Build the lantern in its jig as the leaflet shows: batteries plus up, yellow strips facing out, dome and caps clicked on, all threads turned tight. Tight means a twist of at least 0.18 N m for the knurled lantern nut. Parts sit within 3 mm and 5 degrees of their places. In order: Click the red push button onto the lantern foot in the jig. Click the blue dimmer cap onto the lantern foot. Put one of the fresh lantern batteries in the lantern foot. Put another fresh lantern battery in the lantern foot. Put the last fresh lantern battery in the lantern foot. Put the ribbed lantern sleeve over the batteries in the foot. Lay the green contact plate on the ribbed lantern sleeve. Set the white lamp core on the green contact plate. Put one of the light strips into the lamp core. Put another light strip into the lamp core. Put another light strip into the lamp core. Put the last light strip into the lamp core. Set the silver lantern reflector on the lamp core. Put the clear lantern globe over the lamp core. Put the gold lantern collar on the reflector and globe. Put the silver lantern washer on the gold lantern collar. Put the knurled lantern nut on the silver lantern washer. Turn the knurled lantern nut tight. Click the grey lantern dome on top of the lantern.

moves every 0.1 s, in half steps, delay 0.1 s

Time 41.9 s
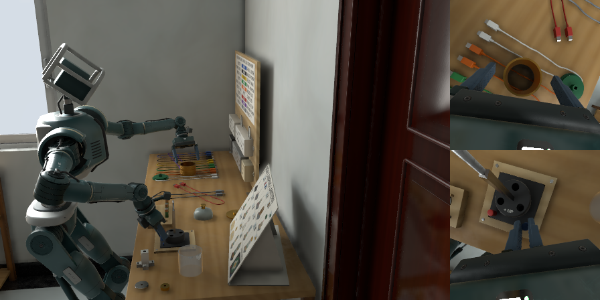C516 R450691615535590526560499420014e382616549 L454681815524582449409501458109e375638808

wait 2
R500500500
hold
R499504498
R499506498
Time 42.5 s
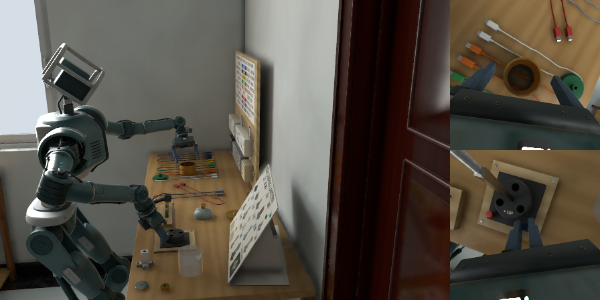C516 R450692615535590526560499420014e382616549 L454681815524582449409501458109e375638808

R499508498499500498500
R500510500
R500510500
R502510499
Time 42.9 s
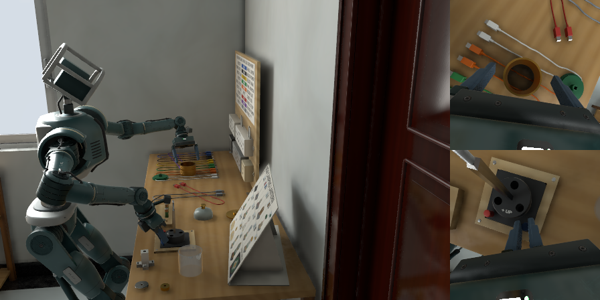C516 R450694615536590526560498420014e383616549 L454681815524582449409501458109e375638808

R500510500
R500510500
R500510500
R499510498
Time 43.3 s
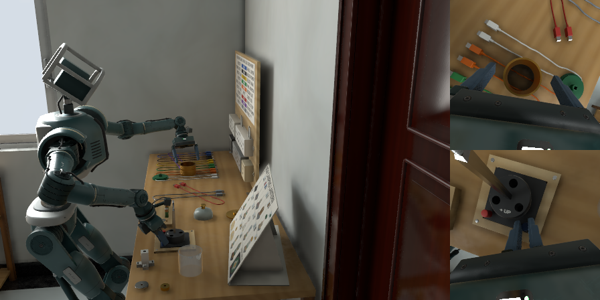C516 R450695615536590526560498420014e384616549 L454681815524582449409501458109e375638808

R499514498
R499516498
R500500500500500500500
hold
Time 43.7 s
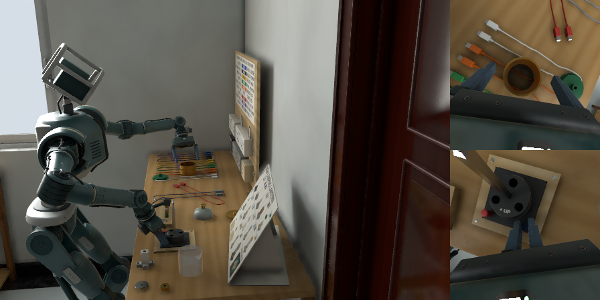C516 R450696615537589526560498420014e383616549 L454682815524582449409501458109e375638808

hold
hold
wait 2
R500502500498500501510
R500502500500500503500
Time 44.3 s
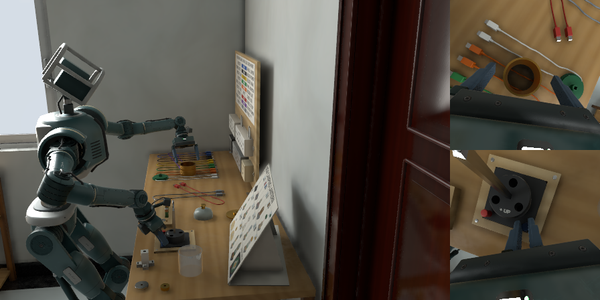C516 R450696615537589526560498420014e384616549 L454681815524582449409501458109e375638808

hold
hold
R500498500
hold
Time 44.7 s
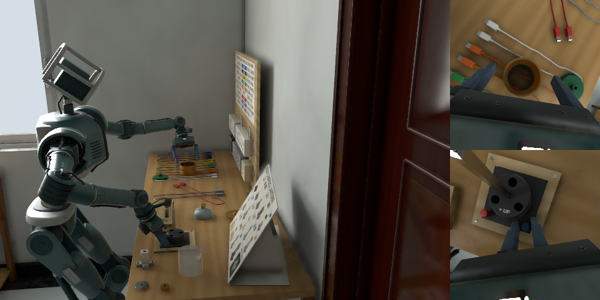C516 R450696615536590526560499420024e384616549 L454681815524582449409501458109e375638808

hold
R499480498
R494460499500500500504
R482458513498508501500
